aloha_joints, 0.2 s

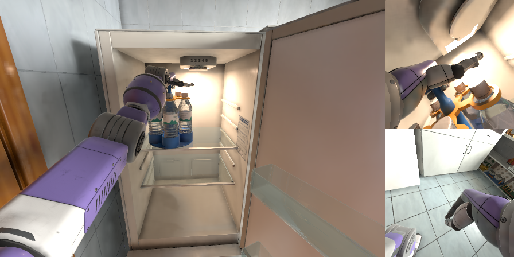R joints -22 27 -25 76 -19 -15 74, 114 -227 604, -14 24 -96, 95 -25 -20, 0, tips 14 40 123, 18 51 125, 7 44 68, -10 41 60. L joints 102 32 -21 30 13 -40 7, 699 541 1431, 63 34 -70, -63 -31 -71, 22, tips 110 -41 64, 20 -35 77, 4 -121 121, -9 -29 71. Torso joints 540. Base. Head 32 17. Camera 81 49 1481, 81 50 -29, 52 -85 0
[1.775, 0.563, -0.363, 0.525, 0.220, -0.701, 0.119, 0.23, 0.110, -0.041, 0.064, 0.020, -0.035, 0.077, 0.004, -0.121, 0.121, -0.009, -0.029, 0.071, -0.377, 0.469, -0.444, 1.323, -0.337, -0.268, 1.297, 0.00, 0.014, 0.040, 0.123, 0.018, 0.051, 0.125, 0.007, 0.044, 0.068, -0.010, 0.041, 0.060, 0.540, 0.000, 0.000, 0.000, 0.550, 0.299]

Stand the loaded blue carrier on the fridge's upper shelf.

[1.774, 0.560, -0.369, 0.522, 0.210, -0.710, 0.128, 0.29, 0.111, -0.040, 0.064, 0.021, -0.039, 0.086, 0.004, -0.128, 0.119, -0.011, -0.032, 0.081, -0.376, 0.471, -0.444, 1.327, -0.337, -0.269, 1.297, 0.00, 0.015, 0.042, 0.123, 0.017, 0.048, 0.124, 0.007, 0.044, 0.068, -0.010, 0.041, 0.060, 0.540, 0.000, 0.000, 0.000, 0.550, 0.299]
